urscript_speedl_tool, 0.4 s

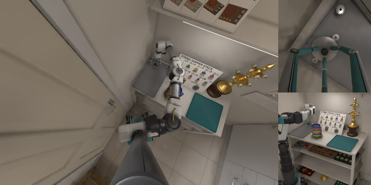R 201 980 722, 0 100 0, -34 0 -94, 46, tips 0 -29 200, 25 15 199, -25 15 199. Base. Camera 1016, 0 94 33, 100 0 0

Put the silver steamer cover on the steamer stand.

speedl(in_tool([0.000, 0.000, 0.000, 0.00, 0.00, 0.00]), a=5)
rq_move(224)
set_thumb([0.000, 0.026, -0.002])
set_index([-0.031, -0.019, 0.000])
set_middle([0.030, -0.018, 0.000])
set_base([0.000, 0.000, 0.000])
